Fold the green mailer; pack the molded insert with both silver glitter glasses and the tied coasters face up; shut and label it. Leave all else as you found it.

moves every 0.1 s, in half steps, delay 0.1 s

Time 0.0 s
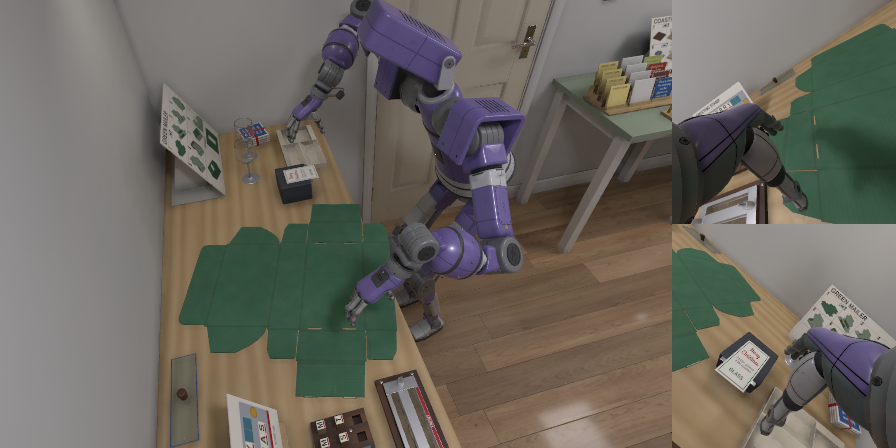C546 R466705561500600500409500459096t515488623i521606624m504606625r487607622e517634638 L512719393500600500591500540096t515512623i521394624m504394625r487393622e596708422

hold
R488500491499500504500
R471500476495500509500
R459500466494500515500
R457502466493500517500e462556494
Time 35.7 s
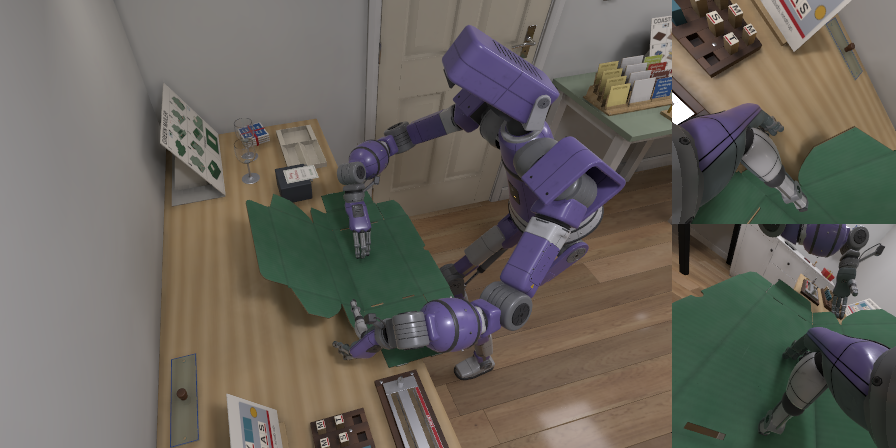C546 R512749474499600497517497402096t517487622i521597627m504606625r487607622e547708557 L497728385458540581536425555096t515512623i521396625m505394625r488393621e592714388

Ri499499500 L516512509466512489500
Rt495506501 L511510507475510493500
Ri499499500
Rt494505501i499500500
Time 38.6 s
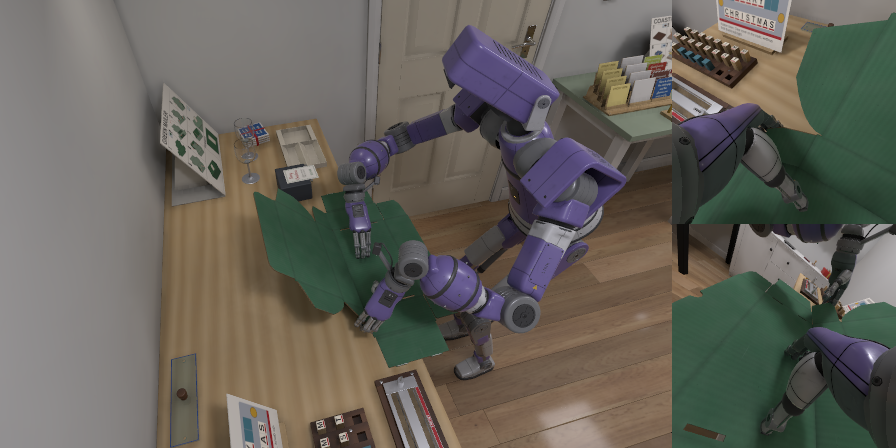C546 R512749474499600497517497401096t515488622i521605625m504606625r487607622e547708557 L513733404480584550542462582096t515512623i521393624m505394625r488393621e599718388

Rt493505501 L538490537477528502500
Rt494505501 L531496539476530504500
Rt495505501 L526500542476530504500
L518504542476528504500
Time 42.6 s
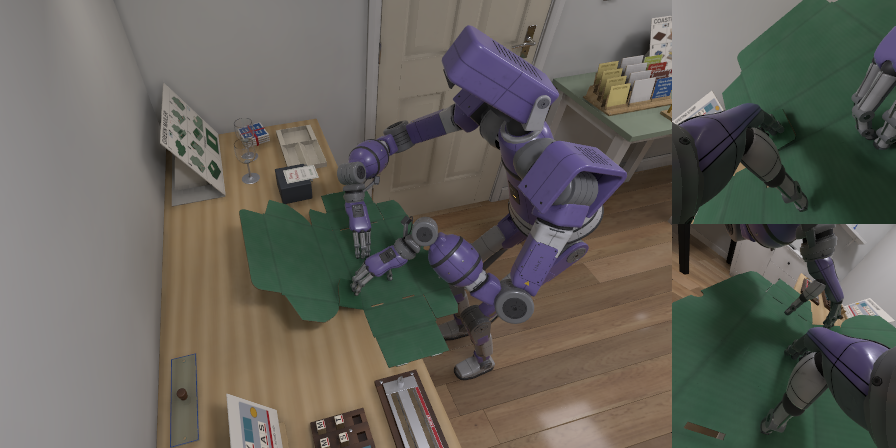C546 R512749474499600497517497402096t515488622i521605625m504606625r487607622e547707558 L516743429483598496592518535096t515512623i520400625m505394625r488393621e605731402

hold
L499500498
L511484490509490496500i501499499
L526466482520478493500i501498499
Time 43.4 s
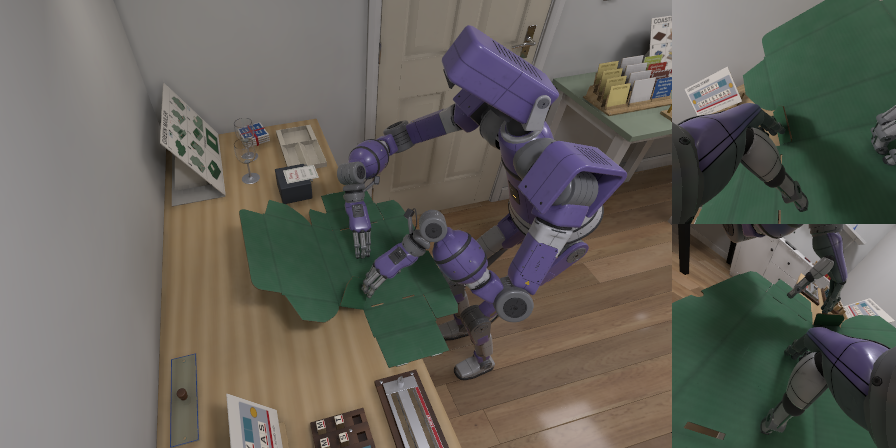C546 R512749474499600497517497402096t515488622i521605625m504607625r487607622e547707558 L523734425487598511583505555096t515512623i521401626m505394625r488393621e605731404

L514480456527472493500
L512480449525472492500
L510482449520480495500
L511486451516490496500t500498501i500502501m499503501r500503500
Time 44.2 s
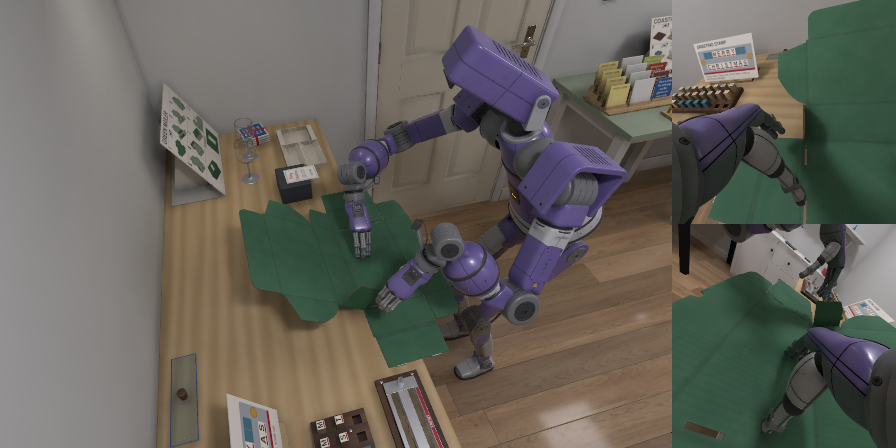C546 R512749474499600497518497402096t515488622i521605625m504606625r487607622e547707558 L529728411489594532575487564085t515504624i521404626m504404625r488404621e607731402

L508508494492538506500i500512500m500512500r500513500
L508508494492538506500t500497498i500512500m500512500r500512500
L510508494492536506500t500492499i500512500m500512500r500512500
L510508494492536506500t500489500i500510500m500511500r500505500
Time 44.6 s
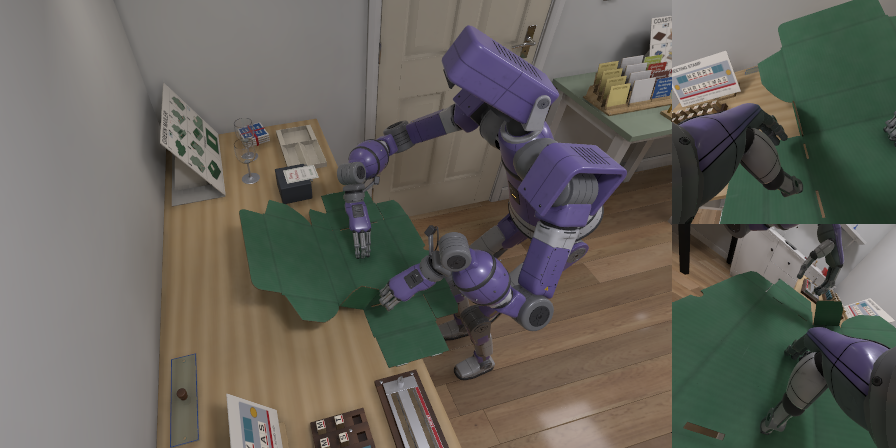C546 R512749474499600497518497402096t515488622i521605625m504606625r487607622e547707558 L532729409493596529591494542060t515494624i521420625m504419625r488420621e613730397

L507506496492538506500t500488500i500505500m500505500r500505500
L508506494492536506500t500494500i500501500m500501500
L508506494492536506500t500493499i500506499m500503499
L508508494492536506500t499500500i500502500m500502500
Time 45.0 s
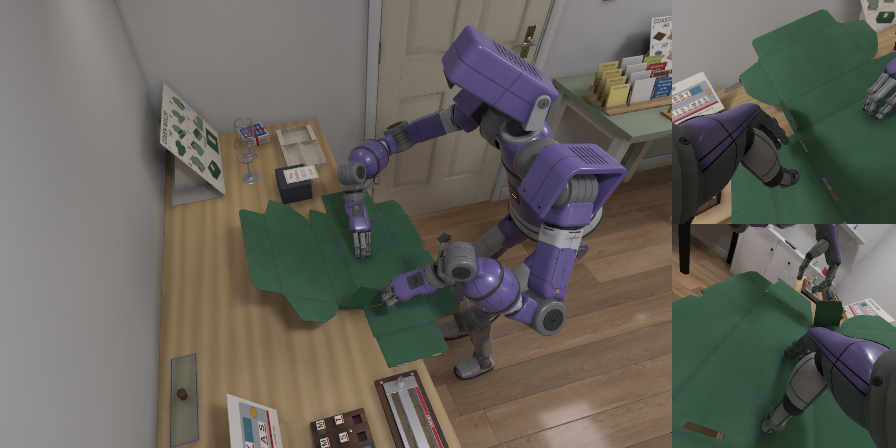C546 R512749474499600497518497402096t515488623i521605625m504606625r487607622e547707558 L534730408496597524599500517041t515482624i521427625m504426625r488427621e619728392

L508508494492538506500t500499500m500501500
L510508494492538506500t501488498i500505499m500503499
L509506496492536506500t500499500i500499500m500499500
Rm498500502 L510508494492536506500t500500501m500499500
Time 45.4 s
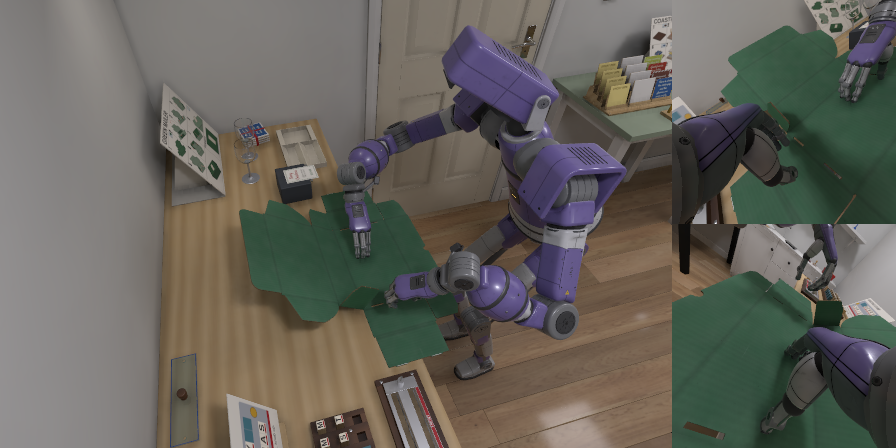C546 R511749474499600497518497402096t515489623i521605625m504607625r487607622e547707558 L537731407497598519599505489030t516475623i521432625m504430625r488427621e623726388

L508508494492538506500
L510506494492538506500t500501500
L509506496492536506500e505490489
L509508496492536506500e503492490
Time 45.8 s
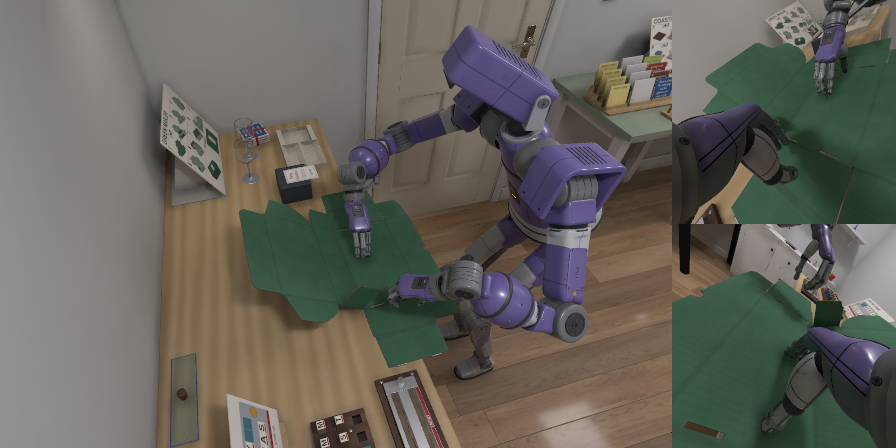C546 R512749474499600497518497402096t515489623i521605625m504607625r487607622e547707558 L539732406496599513592509462035t515478624i521429625m504428625r488427621e626723384

L510508494493538504500e501490488
L508508494493536504500
L503504495495522503500
L501502498498508501500
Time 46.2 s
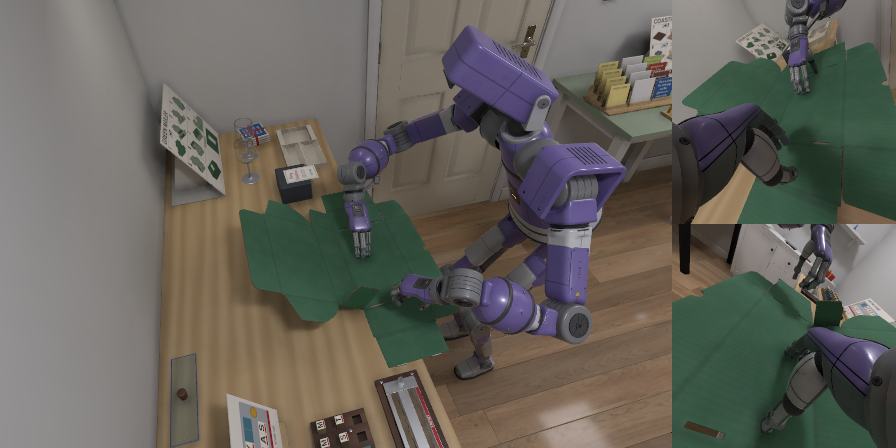C546 R512749474499600497518497402096t515489623i521605625m504607625r487607622e547707558 L542734405495600509579509439035t515478624i521428625m504428625r488427621e627721381

L498502499
hold
hold
hold
L506504502501512504500
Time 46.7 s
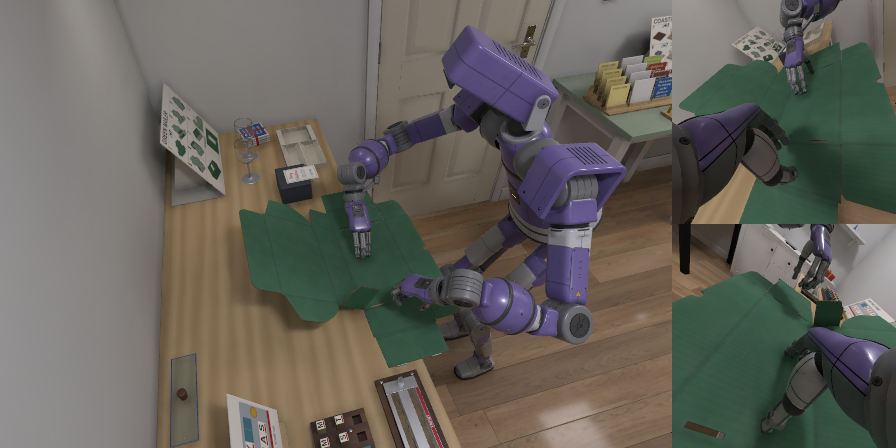C546 R512749474499600497518497402096t515489623i521605625m504607625r487607622e547707558 L542734405495600508578509438035t515478624i521428625m504428625r488427621e627720381

L514508510501522511500
L525510523508518517500
L533512538517512521500
L538516550523506523500
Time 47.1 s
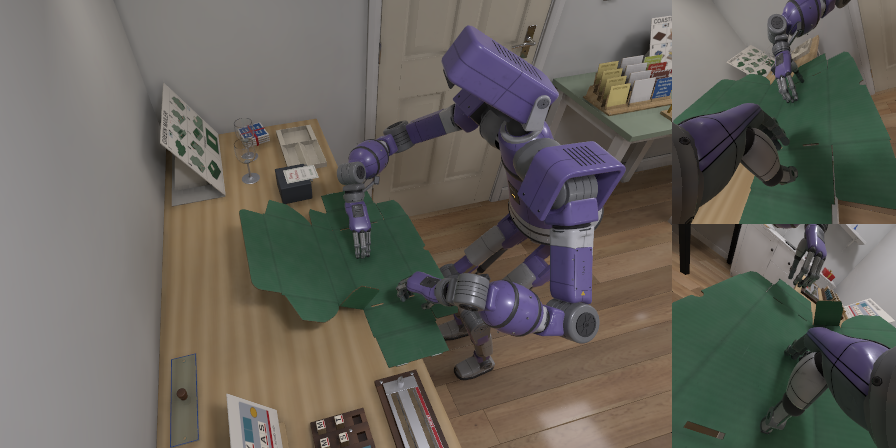C546 R512749474499600497518497402096t515489623i521605625m504607625r487607622e547707558 L546735409487598513569519430035t515478624i521428625m504428625r488427621e631722382

L541518555526502526500
Rm499499502 L541516555528500526500e581534584
L541516555528500526500
Rt499503500 L541518556528500526500
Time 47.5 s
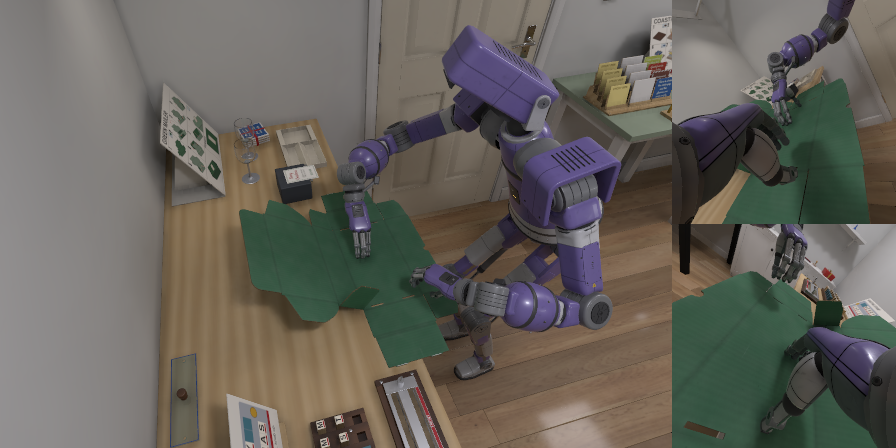C546 R511749474499600497518497402096t515489623i521605625m504607625r487607622e547707558 L555737421469590531562544435035t515478624i521428625m504428625r488427621e648728396

Rm498499502 L543518557528500526500
L541518556528500526500
L539518556529500524500
L538518558529500524500
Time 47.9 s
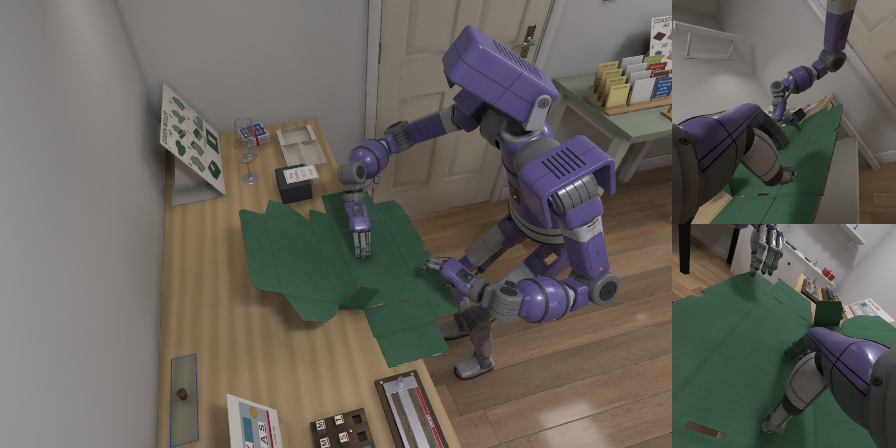C546 R511749474499600497518497402096t515488622i521605625m504607625r487607622e547707558 L563740434452574548551567447035t515478624i521428625m504428625r488427621e663731415

L535520561526500526500e543486565
L524528566521502520500e535482532
L509536573515502514500e522486512
L490538574509500506500e506496493
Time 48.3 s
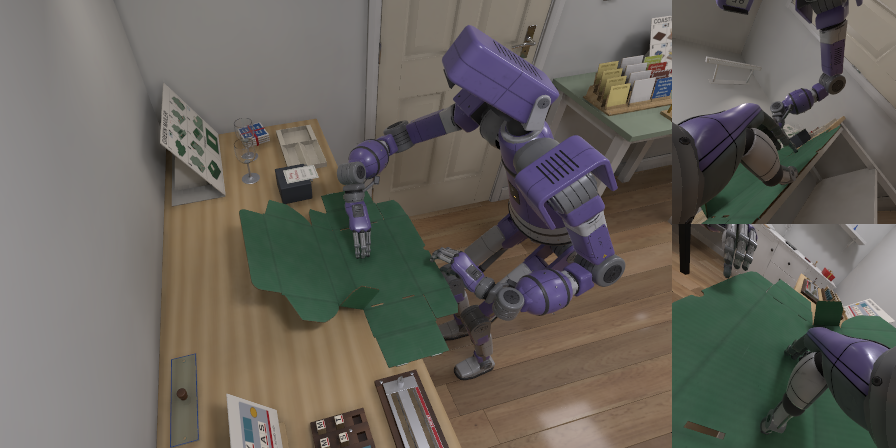C546 R512749474499600497518497402096t515488622i521605625m504607625r487607622e547707558 L569743446442557558540582459035t515479624i521428625m504428625r488427621e672728429

L476538568e489508487
L461524545e471518492
L453506522e462522494
L457480507498500499500
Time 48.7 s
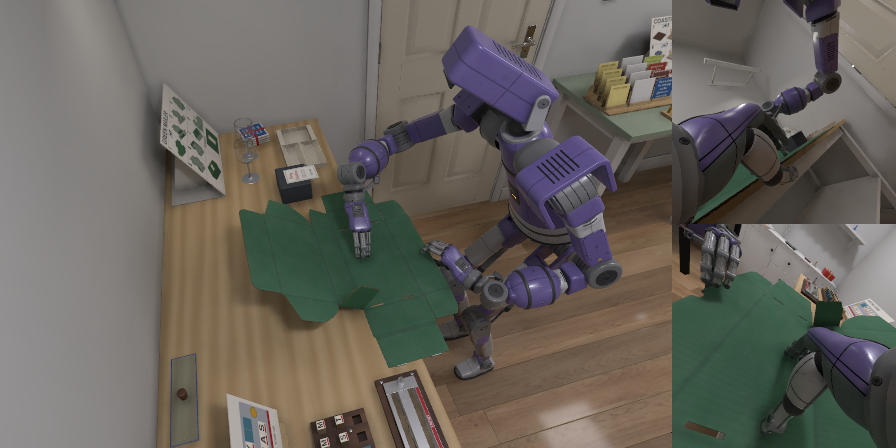C546 R512749474499600497518497402096t515488622i521605625m504606625r487607622e547707558 L565750460441553561537585462035t515479624i521428625m504428625r488427621e671729429

Rm498499501 L467458499495500497500
L471440494493500494500
L467432493493500494500t498497500
Rm500499502 L455432490493500494500t497494500
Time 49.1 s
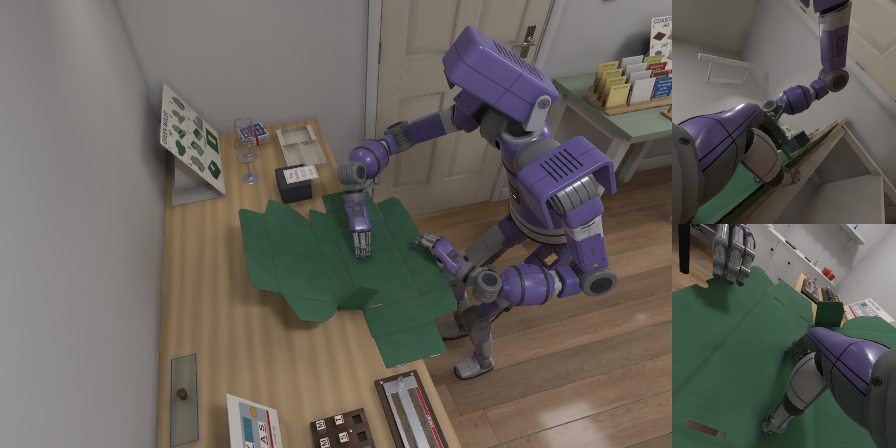C546 R511749474499600497518497402096t515488622i521605625m502607625r487607622e547707557 L559743461442556559539583460040t517483624i521428625m504428625r488427621e666731424

Rm501499502 L445444487492500492500t497492500
L434458484492500492500t496492500
Rm501498502 L426470482493498494500t496491499
L423490479493496494500t494490499
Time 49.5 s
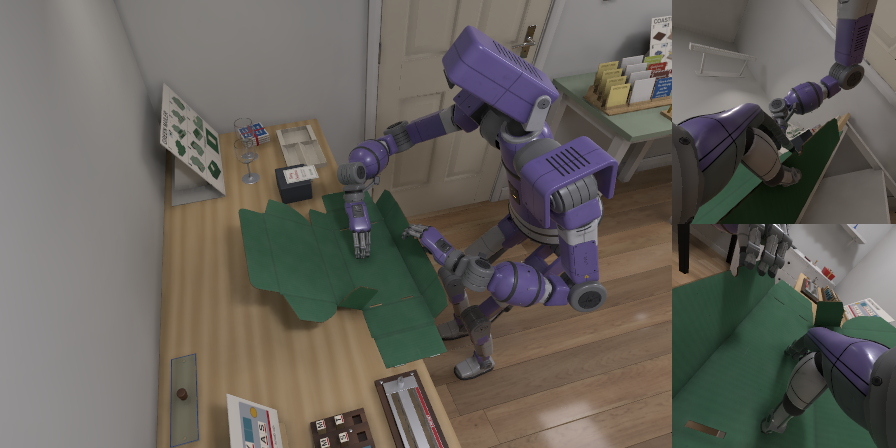C546 R511749474499600497517497402096t515489622i521605625m503607625r487607622e547707557 L548731458446563555544578455039t518482625i521428625m504428625r488427621e655734413

Rm501498502 L421506479493496494500
L423522479495494497500t494491498
L430530481495492497500t493492498e445510510
Rm501498502 L454524488
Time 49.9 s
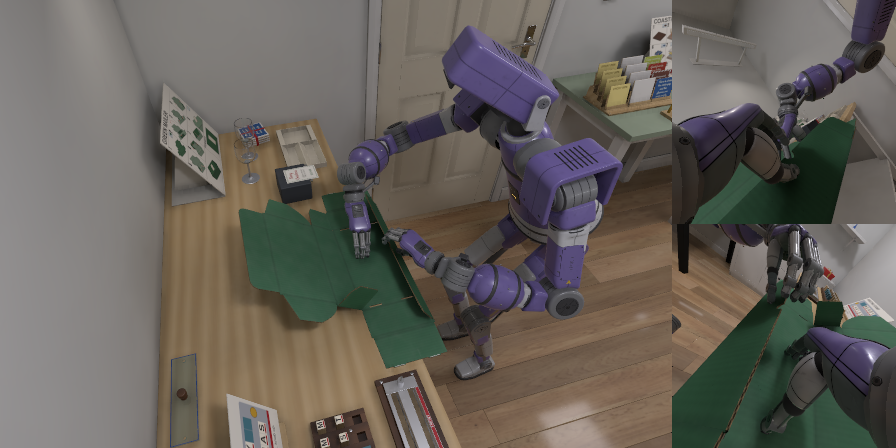C546 R511749474499600497517497402096t515489622i521605625m503607625r487607622e547707558 L533733454447567551549574454032t517475624i521428625m504428625r488427621e640737409

Rm502497502 Lt493499499
Lt492503500
Lt491505501
Lt491506501
Lt490508501
L501502496499500502500t490509501
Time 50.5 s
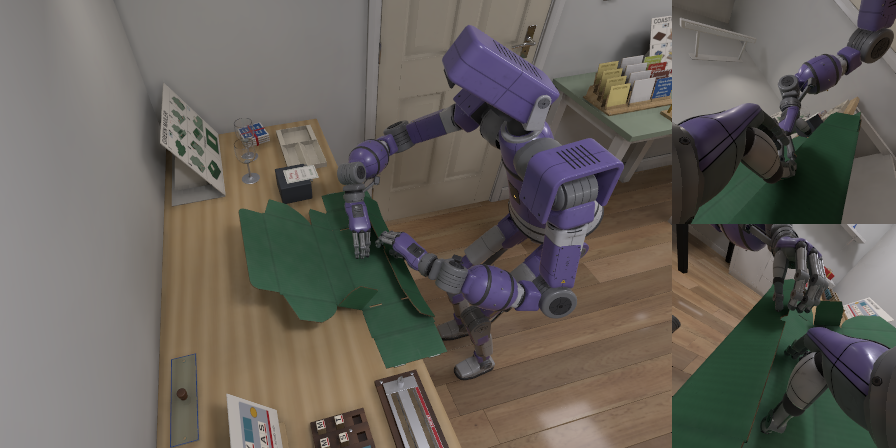C546 R511749474499600497517497401096t515489622i521605625m504607625r487607622e547707557 L530734454447568550550573454028t517471623i521428625m504428625r488427621e636737411

Rm502496502 L531488502501504504500t489510501
L561476504505506505500t490515501i500496500m500497500r500497500
L576478495507506506500t495520500i500491500m500491500r500491500
L578490479507506506500t498525499i500486500m500486500r500486500
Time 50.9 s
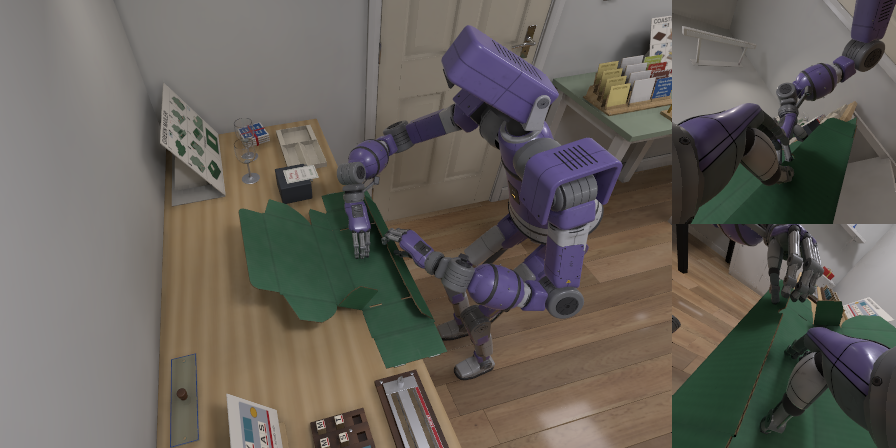C546 R511749474499600497517497401096t516489622i521605625m504607625r487607622e547707557 L537731454446566552548575454036t509478624i521428625m504427625r488427621e642736410

L569502458505504505500t500527497i500484500m500484500r500484500
L561510442505500503500t504523497i500483500m500483500r500484500e574472503
Rm501495502 L552514431502494501500t507511499i500485500m500483500r500483500e566474509
L543520425500486500500t507503501i500489500m500485500r500485500e560476514
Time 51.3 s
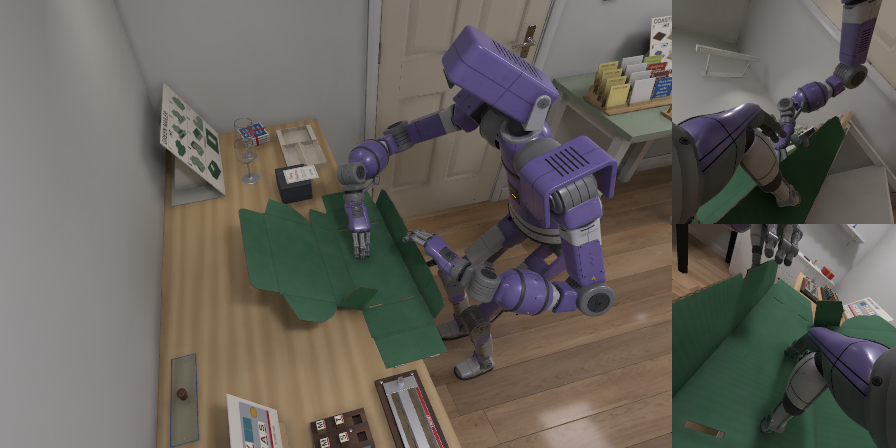C546 R511749474499600497517497401096t516489622i521605625m504607625r487607622e547707557 L552730447445562555544578456086t508509622i521408626m504408625r488408622e659731408

L534524420497480497500i500493499e554476515
L524524419497476495500i500496499
L518524416496474493500
L511524420496476493500
